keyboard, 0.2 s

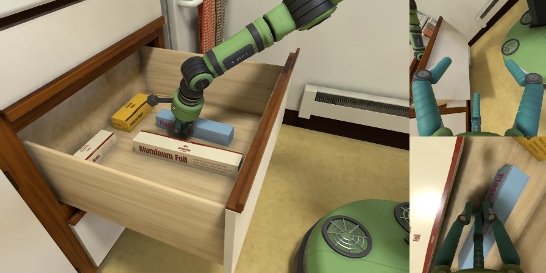R -91 512 646, -28 93 26, -52 -37 77, 23. L 255 392 135, 13 36 92, 90 35 -27, 102. Camera 547, -2 64 76, 100 3 0

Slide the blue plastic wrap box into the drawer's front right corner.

R> d26 f1 w21 i3 e1 l5
